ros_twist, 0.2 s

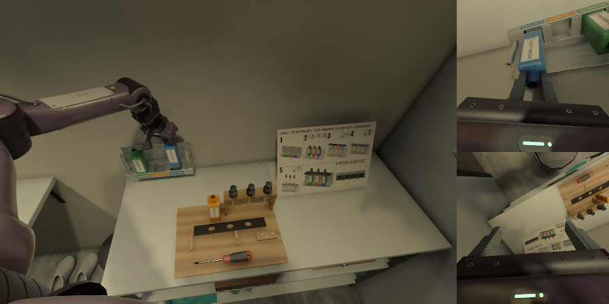R 414 -301 598, 0 0 -100, 0 100 0, 110. L 630 408 243, 34 2 -94, -5 100 0, 23. Base. Head 16 47. Camera 133 23 811, 65 19 -73, 28 -96 0

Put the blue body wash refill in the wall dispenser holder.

right_twist: {linear: {x: 0.000, y: 0.000, z: 0.000}, angular: {x: 0.00, y: 0.00, z: 0.00}}
right_gripper: {position: 0.110}
left_twist: {linear: {x: -0.005, y: -0.004, z: -0.055}, angular: {x: 0.00, y: 0.00, z: 0.00}}
left_gripper: {position: 0.000}
cmd_vel: {linear: {x: 0.000, y: 0.000}, angular: {z: 0.00}}
head: {pan: 0.00, tilt: 0.00}
